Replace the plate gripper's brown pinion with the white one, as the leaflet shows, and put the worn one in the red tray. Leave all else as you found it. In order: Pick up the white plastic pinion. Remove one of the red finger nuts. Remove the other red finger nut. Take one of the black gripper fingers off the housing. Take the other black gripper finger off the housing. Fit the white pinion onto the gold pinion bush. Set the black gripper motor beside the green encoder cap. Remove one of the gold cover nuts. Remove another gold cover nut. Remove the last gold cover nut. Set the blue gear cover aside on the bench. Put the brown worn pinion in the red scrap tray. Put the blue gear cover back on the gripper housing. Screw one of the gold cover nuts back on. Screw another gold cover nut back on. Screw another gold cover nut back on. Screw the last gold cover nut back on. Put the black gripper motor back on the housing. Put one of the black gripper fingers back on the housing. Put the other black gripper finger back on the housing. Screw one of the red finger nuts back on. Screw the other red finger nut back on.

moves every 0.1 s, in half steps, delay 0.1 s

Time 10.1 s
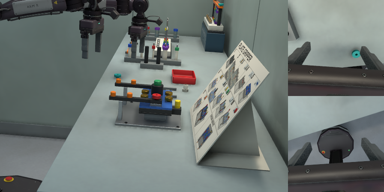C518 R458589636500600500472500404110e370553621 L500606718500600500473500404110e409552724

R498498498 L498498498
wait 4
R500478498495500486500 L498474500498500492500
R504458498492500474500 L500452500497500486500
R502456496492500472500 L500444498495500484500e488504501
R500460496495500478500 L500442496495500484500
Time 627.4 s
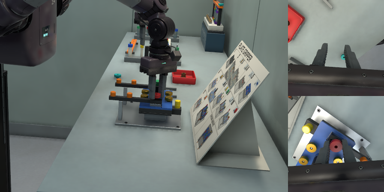C518 R517606574500600500419500442026e456508536 L509586683500600500417500444036e452511730

hold
R498498500500508500500
R498500500500548500500
R498500500500588500500
R496500498502606500500
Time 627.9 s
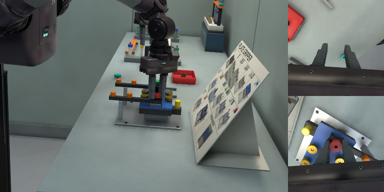C518 R517606574500600499411500455025e456509536 L509586683500600500417500444036e452511730

R498500498500608498500
R498500498500608500500
R498500498500610500500
R498500498500610498500e506514496
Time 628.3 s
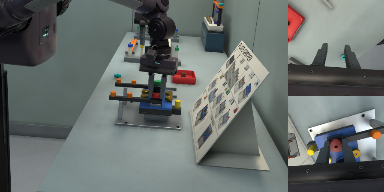C518 R517606574499600500406500535025e458515532 L509586683500600500417500444036e452511730

R498500498500608498500e504504500
R498500498500608500500e504498506
R498500498500610500500
R498500498498610500500e502502504
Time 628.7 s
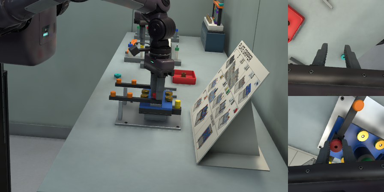C518 R517606574499600500463500593025e458516531 L509586683500600500417500444036e452510730

R496500498500608500500e502500504
R496500498498610500500e502498506
R496500498498610500500
R496500498500608500500e504502504
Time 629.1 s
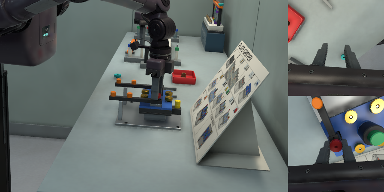C518 R517606574500600500544500590025e458516531 L509586683500600500417500444036e452511730

R496500498500608500500
R496500498498610500500e505500508
R496500498500610502500e505500508
R496500498500608500500e503498508
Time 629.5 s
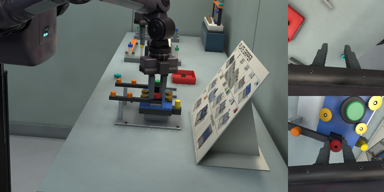C518 R517606574500600500596500527025e458517531 L509586683500600500417500444036e452510730

R496500498500608500500e504500506
R496500498500610500500e504500506
R496500498500610500500e506504506
R496500498500610500500e506502506
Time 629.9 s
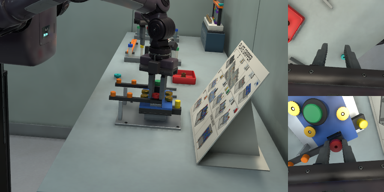C518 R517606574500600500585500447025e458516531 L509586683500600500417500444036e452510730

R496500498500608500500e506504504
R496500498500608500500e504502506
R496500498500602500500
R496500498500562500500
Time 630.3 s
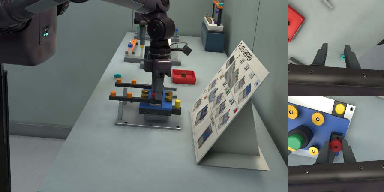C518 R517606574500600500518500402025e458517531 L509586683500600500417500444036e452511730

hold
hold
R498500498500500500500
R498500498500500500514
R498500498500500500508
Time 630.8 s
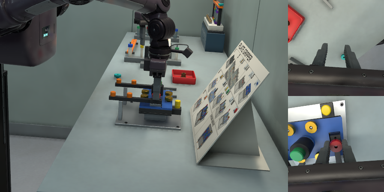C518 R517606574500600500490500400025e459518531 L509586683500600500417500444036e452511730

hold
hold
hold
hold
R496498500500492500500
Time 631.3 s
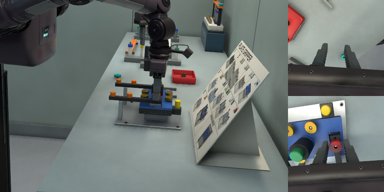C518 R517606574500600500490500400033e459518531 L509586683500600500417500444036e452511730

R496498500500454500500e499486510
R498498500500414500500
R498498500500394500500
R498500498502390500500e497478516
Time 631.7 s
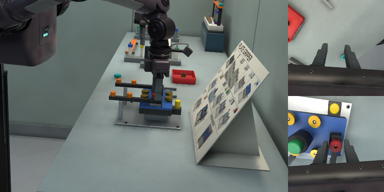C518 R517606574500600500524500403033e458516532 L509586683500600500417500444036e452510730

R498498498502392500500
R496498500500392500500
R496498500500392500500e501494510
R498498500500392500500e504506500
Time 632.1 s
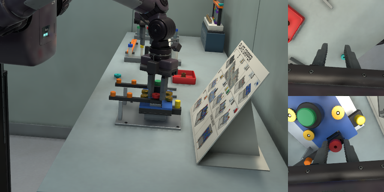C518 R517606574500600500588500453033e457511535 L509586683500600500417500444036e452510730

R498500498500390498500
R498500498500390500500e502502502
R496498498500392500500e506508502
R496500498500392500500
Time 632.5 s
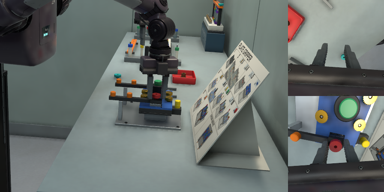C518 R517606574500600500594500534033e457511535 L509586683500600500417500444036e452510730

R498498500500390500500e504504502
R498498500500390500500
R498500498502392500500e504504502
R498498498502392500500e504506500
